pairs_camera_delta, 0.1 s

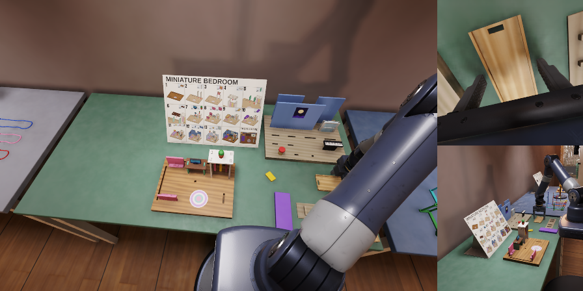R 476 149 830, 0 57 82, -10 82 -57, 84. Base. Head 5 55. Camera 787, 0 -57 -82

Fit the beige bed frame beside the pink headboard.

position x=+0 y=+4 z=+5 rotation rx=+0.1 ry=+0.0 rz=+0.0 | base forward=+0 left=+0 turn_left=+0.0
